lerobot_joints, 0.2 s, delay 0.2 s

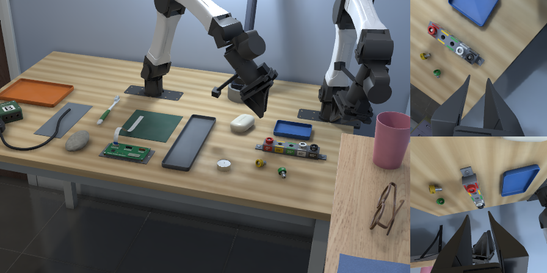R joints 55 20 89 34 70 -26, 299 113 112, 4 66 -75, -100 4 -1, 34. L joints -16 9 96 81 76 5, 307 325 129, -3 -26 -96, -37 90 -23, 30. Camera 1678 316 835, -83 -22 -50, -27 96 2
{"right_j1.pos": 55.0, "right_j2.pos": 20.5, "right_j3.pos": 88.7, "right_j4.pos": 34.1, "right_j5.pos": 69.6, "right_j6.pos": -25.9, "right_grip.pos": 45, "left_j1.pos": -16.2, "left_j2.pos": 8.9, "left_j3.pos": 95.9, "left_j4.pos": 81.3, "left_j5.pos": 76.0, "left_j6.pos": 4.5, "left_grip.pos": 40}

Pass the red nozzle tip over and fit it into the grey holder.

{"done": true}
